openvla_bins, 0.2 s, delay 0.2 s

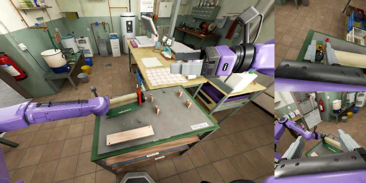R 127 -95 292, -88 -10 46, 43 -59 69, 94. L -242 48 632, -29 -11 95, 93 -25 26, 26. Base. Camera 1502, 0 -72 -69

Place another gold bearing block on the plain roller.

128 128 128 128 128 128 255 128 134 134 128 128 128 1 128 128 128
